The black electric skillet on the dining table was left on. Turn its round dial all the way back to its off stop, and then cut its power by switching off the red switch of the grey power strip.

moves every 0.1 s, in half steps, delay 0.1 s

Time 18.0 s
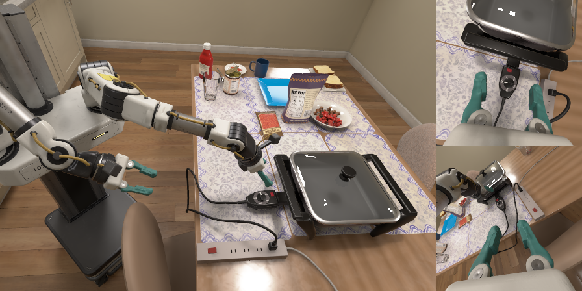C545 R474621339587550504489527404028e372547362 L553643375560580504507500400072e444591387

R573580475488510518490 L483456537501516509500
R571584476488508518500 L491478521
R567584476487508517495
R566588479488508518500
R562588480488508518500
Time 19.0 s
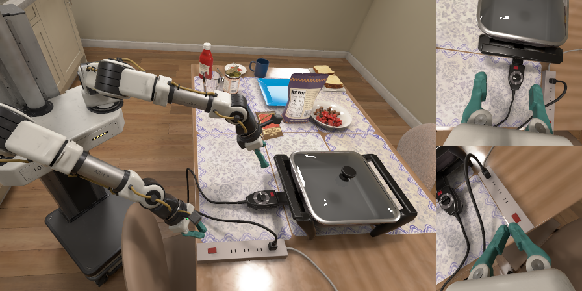C545 R506663328567573484473504404000e404583341 L550634382556583498496500400072e443580391

R508528497497502502500
R503514498
hold
hold
hold
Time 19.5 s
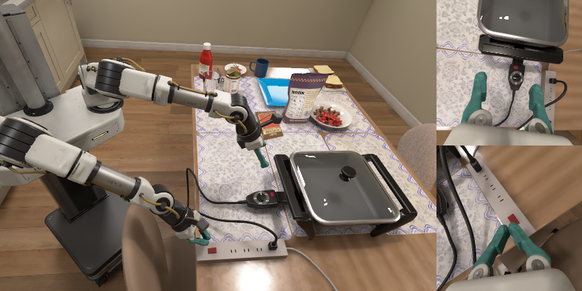C545 R509670327564574481472501404000e408591341 L550634382555583498496500400072e443580391

hold
hold
R496496501
R494496502
R494496502498500501500
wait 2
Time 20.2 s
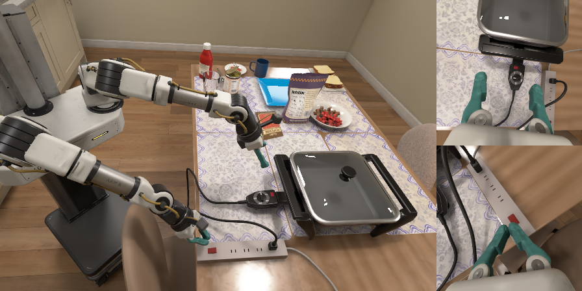C545 R508669327564574481471500404000e407590342 L550634382555583498496500400072e443580391

R516502498
R533508494
R540516491
R537520490
R525522494
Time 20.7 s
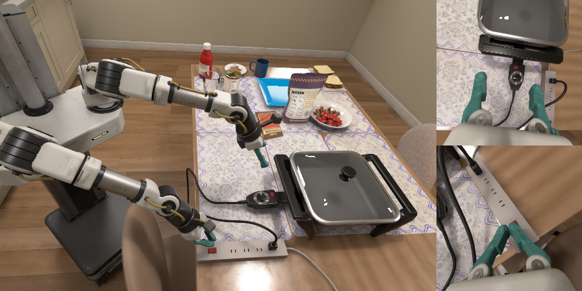C545 R514671326564575481472500404000e410598341 L550634382555583498496500400072e443580391

R513520498
R504516499
R500512500
R497508500
R497506500
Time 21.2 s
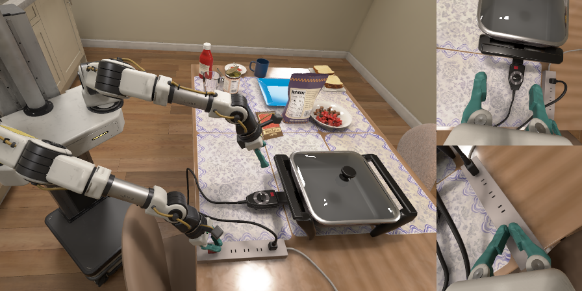C545 R518676326564575481471500404000e412608343 L550634382555583498496500400072e443580391

R496504501
R496502501
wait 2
R496500501
R496502501
hold
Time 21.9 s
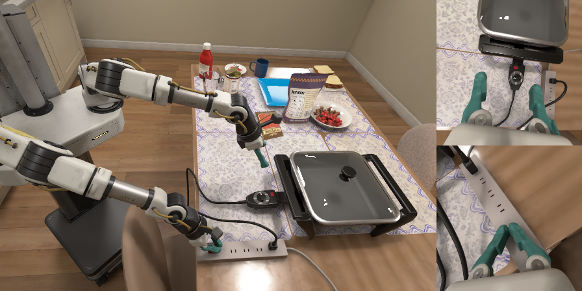C545 R518677325564574481472500404000e412608343 L550634382555583498496500400072e443580391

hold
R494482502
R491460501500500500540
R484430504502500499540
R471416508500500500540
R461412511500500500540
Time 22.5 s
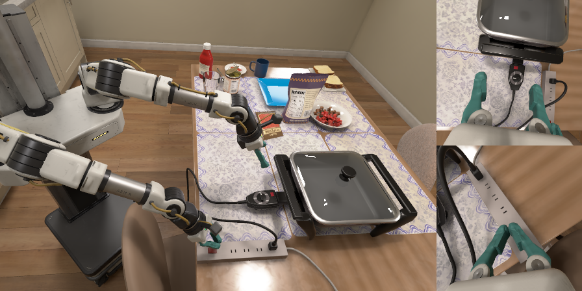C545 R516669326564574481471500404000e411602342 L550634382555583498496500400072e443580391

R453416514500500500540
R446422514500500500540
R443428517501500502532e454420494
R451446513e461442494
R463462510e472462495
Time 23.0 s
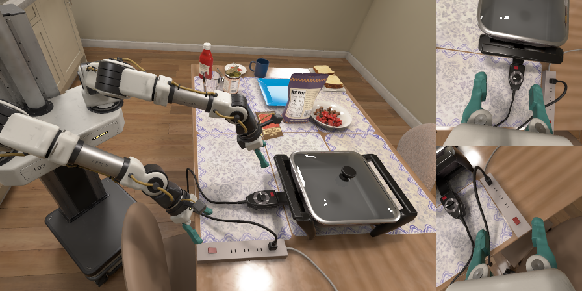C545 R505650329564574481471500404072e402579341 L550634382555583498496500400072e443580391

R477480506e484480499
R486488505e492492499
Re498500497
hold
hold
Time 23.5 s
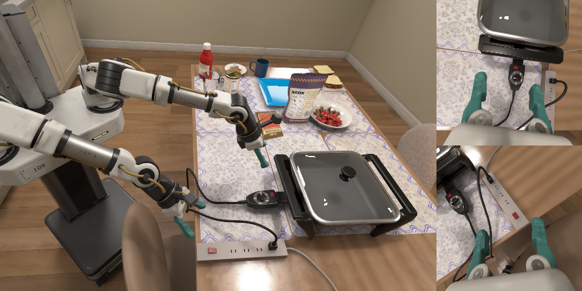C545 R501647331564575481471500404072e397572341 L550634382555583498496500400072e443580391

hold
hold
hold
hold
hold
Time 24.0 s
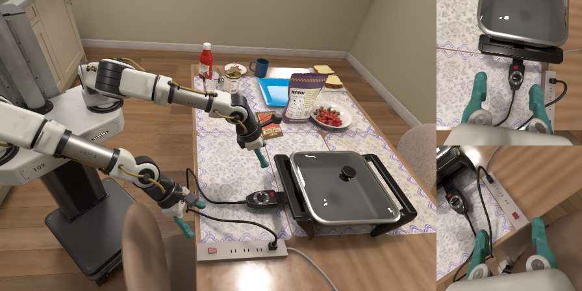C545 R501647330564575481471500404072e397572341 L550634382555583498496500400072e443580391

hold
hold
hold
hold
hold
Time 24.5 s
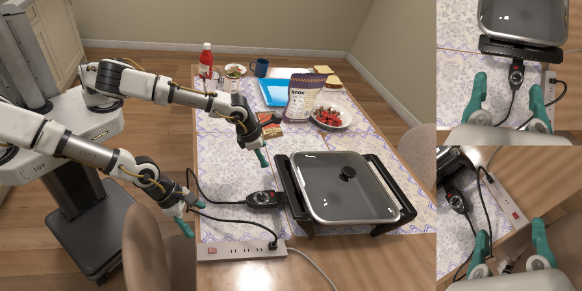C545 R501647330564575481471500404072e397572341 L550634382555583498496500400072e443580391

done
